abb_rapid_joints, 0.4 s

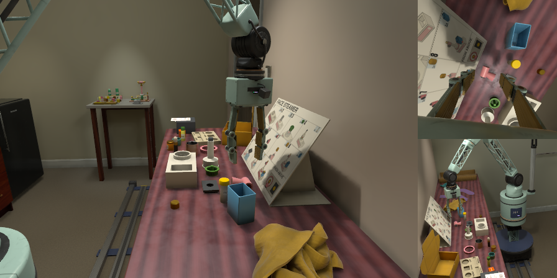R joints 59 31 106 -1 43 -74, 400 -626 129, -2 0 -100, -28 96 0, 79. Torso joints 21. Base. Camera -388 -441 423, 95 -8 -29, -8 -100 0
MoveAbsJ [59.0,31.4,105.7,-1.2,43.4,-74.3], vmax, fine, tool0;
g_MoveTo 79.2;
Set_torso [20.8];
Set_base [0.0,0.0,0.0];

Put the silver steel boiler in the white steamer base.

MoveAbsJ [51.8,32.7,102.9,0.1,44.5,-71.3], vmax, fine, tool0;
